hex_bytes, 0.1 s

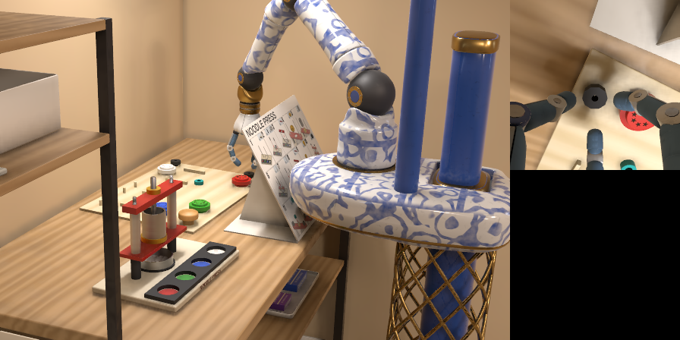R 0 665 2101, 1 100 0, -48 0 -88, 44, tips 0 -30 147, 26 15 146, -26 15 147. Base. Camera 725, 1 31 95, 100 -3 0

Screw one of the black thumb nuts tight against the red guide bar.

7FE7FD86A800800800B02800800800800800800800800800800800800
